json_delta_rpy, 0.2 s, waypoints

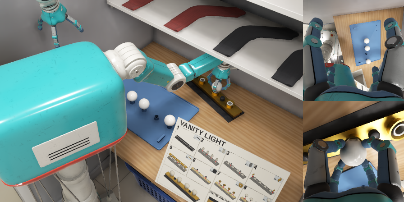R 69 -782 88, 1 4 -100, -50 87 3, 44, tips 0 -29 122, 28 0 122, 0 29 123, -29 0 123. L 272 -140 510, 32 -19 -93, 78 -50 37, 126, tips 0 73 123, 73 0 123, 0 -73 123, -73 0 123. Base. Camera -698 70 1157, 58 -36 -73, -51 -86 2

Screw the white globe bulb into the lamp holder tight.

{"right": {"position": {"x": 1.4, "y": 0.5, "z": -2.2}, "rotation": {"roll": 0.2, "pitch": 0.2, "yaw": -1.5}, "grip": 0.23, "thumb": {"thumb_x": 0.0, "thumb_y": 12.0, "thumb_z": -4.2}, "index": {"index_x": -18.3, "index_y": 0.0, "index_z": -6.9}, "middle": {"middle_x": 0.0, "middle_y": -19.4, "middle_z": -7.3}, "ring": {"ring_x": 18.1, "ring_y": 0.0, "ring_z": -6.6}}, "left": {"position": {"x": 0.4, "y": -0.3, "z": -0.1}, "rotation": {"roll": 0.0, "pitch": 0.1, "yaw": 0.0}}}
